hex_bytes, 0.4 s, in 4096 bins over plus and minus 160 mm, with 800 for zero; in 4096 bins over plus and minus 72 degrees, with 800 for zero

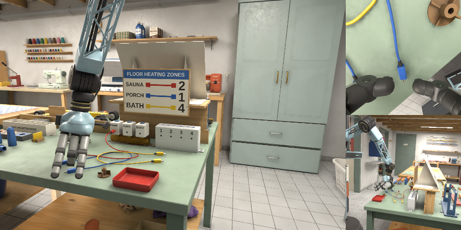R -330 296 663, -17 98 -9, 32 -3 -95, 25, tips 0 -25 157, 30 125 157, 0 23 160, -30 122 159. Camera 334, 0 20 98, 100 -1 0

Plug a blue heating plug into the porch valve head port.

84E7F49598017FD80DD74800800800800800800800800800800800800
